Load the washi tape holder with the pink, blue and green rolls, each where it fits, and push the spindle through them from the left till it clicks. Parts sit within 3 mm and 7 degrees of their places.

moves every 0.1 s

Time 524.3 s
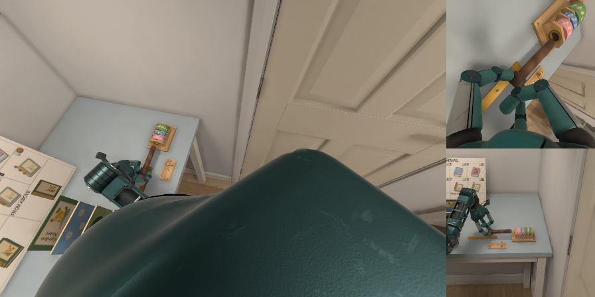C563 R430670315528582549592462511028t500477642i481489599m480512654e479641253

R499502502500499500500
hold
hold
hold
R501500504499500501500
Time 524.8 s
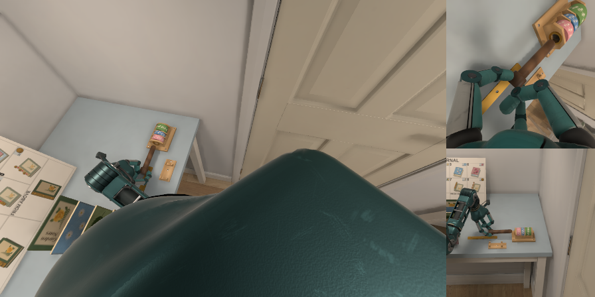C563 R430670315528582549592462512028t500477642i481489599m480512654e479641253

R503500508497500501500
R503500511
R503500513
R504500516
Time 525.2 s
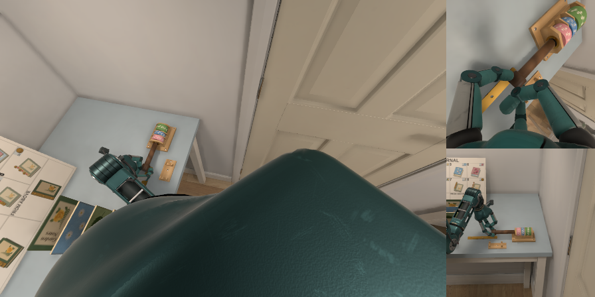C563 R431670319527584547592463513028t500477642i481489599m480512654e478641255

R504499520499500500500
R504499523
R505500524
R505500525
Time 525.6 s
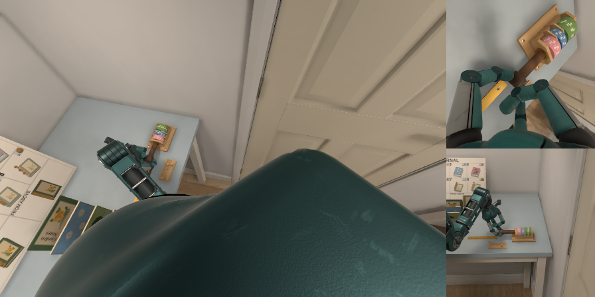C563 R433670329527584546592463513028t500477642i481489599m480512654e476639261

R506500525
R505499523
R504499519
R503500514
